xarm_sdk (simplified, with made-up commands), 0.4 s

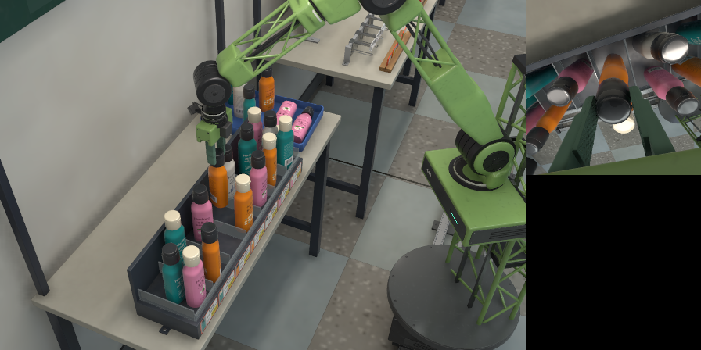R 869 15 292, 0 0 -100, -60 -80 0, 39. Base. Camera 960 1293 1374, -13 -73 -67, -99 17 0
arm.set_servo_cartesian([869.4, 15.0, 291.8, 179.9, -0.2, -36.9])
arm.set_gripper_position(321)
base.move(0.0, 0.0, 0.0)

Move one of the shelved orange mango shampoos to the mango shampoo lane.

arm.set_servo_cartesian([868.8, 24.9, 394.4, 180.0, -0.1, -54.5])
arm.set_gripper_position(248)
base.move(0.0, -0.1, 0.0)
